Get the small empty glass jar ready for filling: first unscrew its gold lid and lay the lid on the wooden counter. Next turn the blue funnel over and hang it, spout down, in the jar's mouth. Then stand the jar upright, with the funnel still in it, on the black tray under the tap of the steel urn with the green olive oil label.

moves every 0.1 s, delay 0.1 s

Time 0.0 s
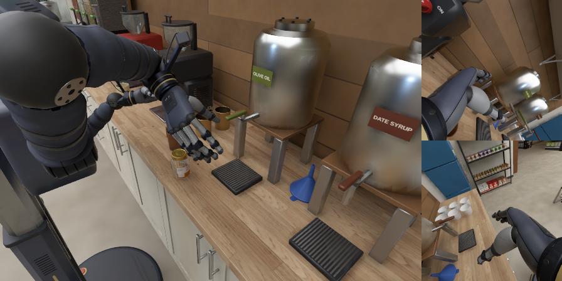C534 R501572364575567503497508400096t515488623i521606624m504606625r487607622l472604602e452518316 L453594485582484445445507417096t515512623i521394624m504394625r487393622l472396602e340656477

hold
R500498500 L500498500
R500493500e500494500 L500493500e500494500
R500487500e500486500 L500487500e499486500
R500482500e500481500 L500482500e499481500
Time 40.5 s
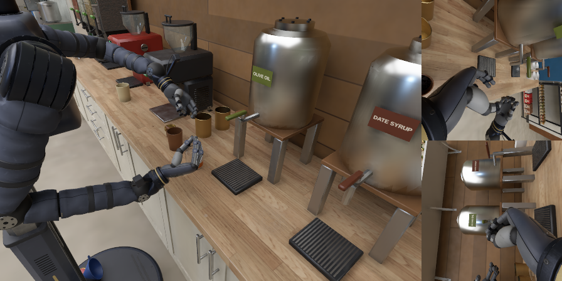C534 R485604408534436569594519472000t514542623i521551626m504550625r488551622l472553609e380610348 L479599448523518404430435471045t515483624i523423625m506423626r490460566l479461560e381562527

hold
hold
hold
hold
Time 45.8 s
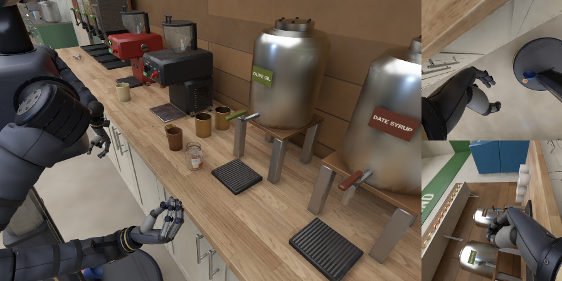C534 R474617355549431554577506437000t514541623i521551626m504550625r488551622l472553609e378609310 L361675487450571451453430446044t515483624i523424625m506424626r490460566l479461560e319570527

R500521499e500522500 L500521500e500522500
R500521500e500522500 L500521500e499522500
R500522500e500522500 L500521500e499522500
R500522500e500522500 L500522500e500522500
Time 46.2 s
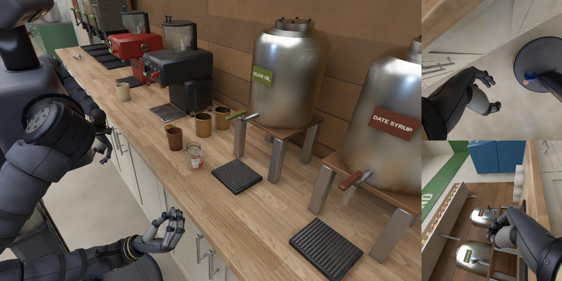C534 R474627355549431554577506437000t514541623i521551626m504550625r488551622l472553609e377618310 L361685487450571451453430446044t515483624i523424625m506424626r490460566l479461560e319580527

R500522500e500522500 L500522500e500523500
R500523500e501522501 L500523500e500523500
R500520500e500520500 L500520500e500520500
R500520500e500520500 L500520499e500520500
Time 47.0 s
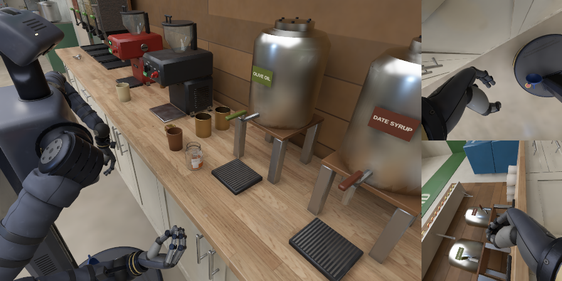C534 R474645355549431554577506437000t514541623i521551626m504550625r488551622l472553609e378637310 L362704487450571451453430446044t515483624i523424625m506423626r490460566l479461560e319599527

R500521500e500522500 L500521500e500522500
R500522500e500522500 L500522500e500522500
R500521500e500522500 L500521500e500522500
R500521500e500522500 L500521500e500522500
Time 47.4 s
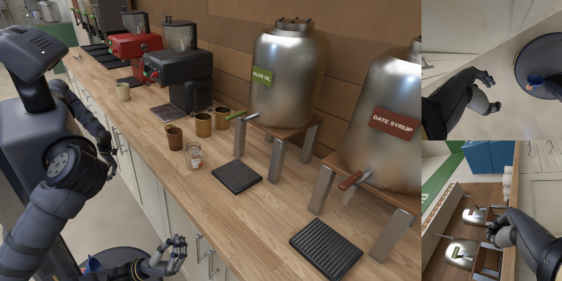C534 R474655355549431554577506437000t514541623i521551626m504550625r488551622l472553609e378647310 L361713487450571451453430446044t515483624i523424625m506423626r490460566l479461560e319608527

R500522500e500522500 L500522500e500522500
R500523500e501522500 L500522500e500522500
R500522500e501522500 L501521500e500522500
R500521500e500522500 L501521500e500522500
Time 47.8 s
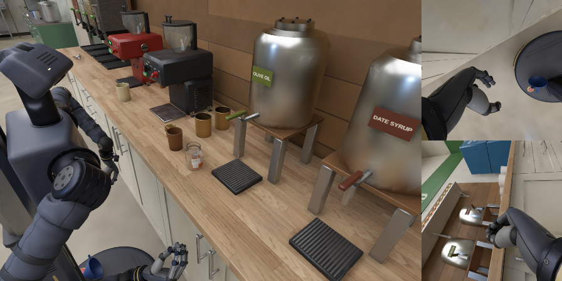C534 R474665355549431554577506437000t514541623i521551626m504550625r488551622l472553609e378656310 L361723487450571451453430446044t515483624i523424625m506424626r490460566l479461560e319618527

R500521500e500522501 L500522500e500522500
R500521500e500521501 L499521500e500521500
R500521500e500521500 L500521500e500521500
R500521499e500521500 L500521500e500521500
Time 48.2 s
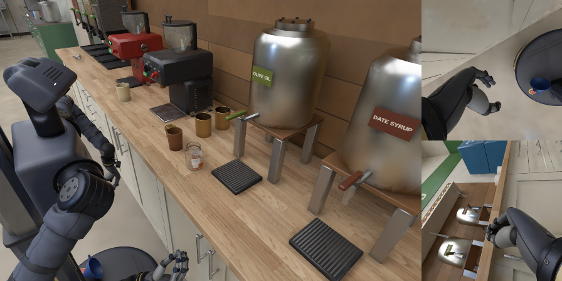C534 R474674355549431554577506437000t514541623i521551626m504550625r488551622l472553609e377666310 L361732487450571451453430446044t515483624i523424625m506424626r490460566l479461560e319627527

R500521499e500521500 L500521500e500521500
R500521500e501521500 L500521500e500521500
R500520500e500521500 L500520500e500521500
R500520500e500522500 L500520500e499521500
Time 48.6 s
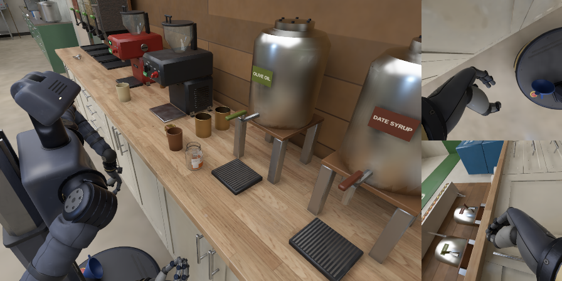C534 R474683355549431554577506437000t514541623i521551626m504550625r488551622l472553609e377675310 L362741487450571451453430446044t515483624i523424625m506423626r490460566l479461560e319637527

R500520500e500521500 L500520500e498521499
R500518500e500519500 L500517500e498519499
R500514500e499517499 L500514500e498516499
R500511500e499513500 L500511500e499512500
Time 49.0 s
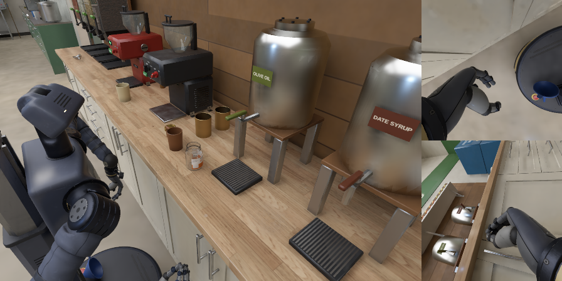C534 R474691355549431554577506437000t514541623i521551626m504550625r488551622l472553609e377684310 L362749487450571451453430446044t515483624i523424625m506423626r490460566l479461560e319645527

R500507500e500508500 L500508500e500508500
R500504500 L500504500e500504500
hold
hold
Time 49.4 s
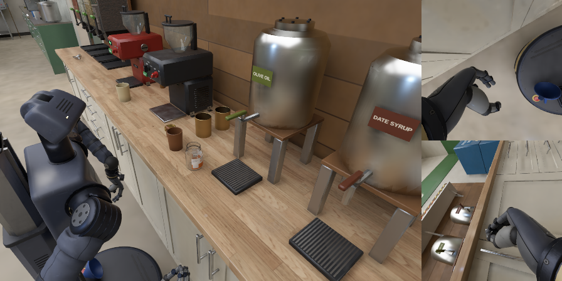C534 R474694355549432554577506437000t514541623i521551626m504550625r488551622l472553609e377688309 L362752487450571451453430446044t515483624i523424625m506423626r490460566l479461560e318649527

hold
L499505493500501500500
L498510485500502500500
L496517474499503499500
L494522465499504498500
